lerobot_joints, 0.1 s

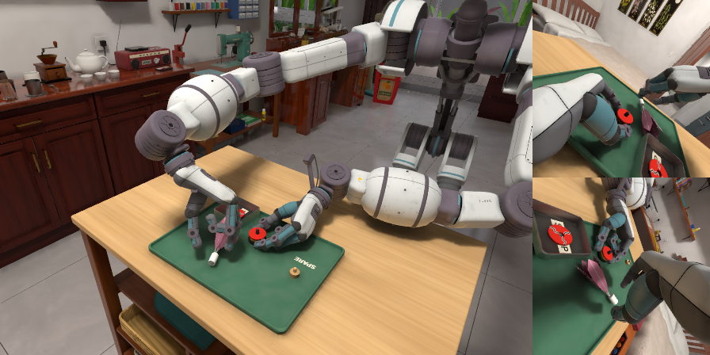R joints 105 38 -78 48 123 -80 -125, 914 -309 60, 37 21 -90, -49 87 0, 29, tips 22 23 153, 22 92 154, 9 54 92. L joints 80 9 -79 90 -16 -69 151, 800 -258 19, 57 -69 -45, -77 -63 -1, 20, tips 25 -29 153, 24 -84 155, 9 -56 78. Torso joints 406. Camera 1335 80 548, -74 -46 -50, -54 84 3
{"right_j1.pos": 105.2, "right_j2.pos": 38.1, "right_j3.pos": -77.6, "right_j4.pos": 47.7, "right_j5.pos": 123.4, "right_j6.pos": -80.0, "right_j7.pos": -125.3, "right_grip.pos": 25, "right_thumb_x.pos": 21.9, "right_thumb_y.pos": 23.4, "right_thumb_z.pos": 152.9, "right_index_x.pos": 21.6, "right_index_y.pos": 92.4, "right_index_z.pos": 154.4, "right_middle_x.pos": 8.9, "right_middle_y.pos": 53.9, "right_middle_z.pos": 92.3, "left_j1.pos": 79.5, "left_j2.pos": 8.9, "left_j3.pos": -79.4, "left_j4.pos": 89.9, "left_j5.pos": -16.1, "left_j6.pos": -68.6, "left_j7.pos": 151.5, "left_grip.pos": 17, "left_thumb_x.pos": 24.8, "left_thumb_y.pos": -29.4, "left_thumb_z.pos": 152.9, "left_index_x.pos": 23.5, "left_index_y.pos": -84.2, "left_index_z.pos": 154.7, "left_middle_x.pos": 8.7, "left_middle_y.pos": -55.6, "left_middle_z.pos": 78.4, "t1.pos": 405.8}

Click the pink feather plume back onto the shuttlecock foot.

{"right_j1.pos": 105.2, "right_j2.pos": 37.8, "right_j3.pos": -77.5, "right_j4.pos": 47.1, "right_j5.pos": 123.4, "right_j6.pos": -80.0, "right_j7.pos": -125.6, "right_grip.pos": 25, "right_thumb_x.pos": 21.8, "right_thumb_y.pos": 23.5, "right_thumb_z.pos": 152.9, "right_index_x.pos": 21.2, "right_index_y.pos": 93.0, "right_index_z.pos": 154.2, "right_middle_x.pos": 8.9, "right_middle_y.pos": 54.0, "right_middle_z.pos": 92.5, "left_j1.pos": 79.3, "left_j2.pos": 8.7, "left_j3.pos": -79.5, "left_j4.pos": 89.2, "left_j5.pos": -15.6, "left_j6.pos": -68.3, "left_j7.pos": 151.4, "left_grip.pos": 4, "left_thumb_x.pos": 27.7, "left_thumb_y.pos": -77.3, "left_thumb_z.pos": 132.9, "left_index_x.pos": 31.7, "left_index_y.pos": -37.6, "left_index_z.pos": 132.7, "left_middle_x.pos": 8.7, "left_middle_y.pos": -55.6, "left_middle_z.pos": 78.3, "t1.pos": 405.6}
